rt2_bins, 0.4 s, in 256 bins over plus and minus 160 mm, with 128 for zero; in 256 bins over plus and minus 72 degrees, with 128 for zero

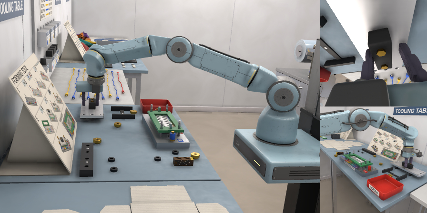R 727 -265 49, -1 -14 -99, 100 -2 -1, 42. Base. Camera 748 1255 480, -18 -94 -27, -98 17 7

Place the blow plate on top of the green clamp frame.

0 128 128 128 128 128 128 254 128 128 128
